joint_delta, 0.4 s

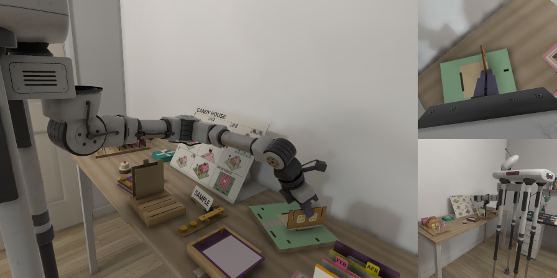R joints -21 82 90 100 126 77 115, 803 -282 895, 51 -15 -85, -28 -96 0, 2. Torso joints 649. Base. Camera 210 -676 1301, 50 82 -29, 86 -51 4

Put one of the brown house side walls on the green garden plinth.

R500497503498503497499498 B500500500
